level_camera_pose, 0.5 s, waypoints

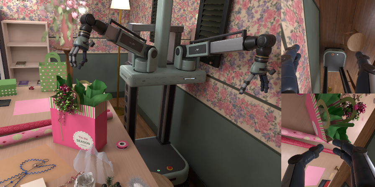R -311 293 1124, -16 90 -41, -48 -43 -76, 20, tips 0 -19 146, 12 18 147, -12 18 147. L 587 347 1042, 0 100 0, -94 0 -35, 126, tips 0 75 145, 12 -74 147, -12 -74 147. Camera 1441, 2 36 93, 100 -6 0
R422573531484590459452457424020t500500500i500500500m500500500 L647587511500600500406500465126t500500500i500500500m500500500

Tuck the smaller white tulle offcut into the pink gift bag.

R422573531484590459452457423020
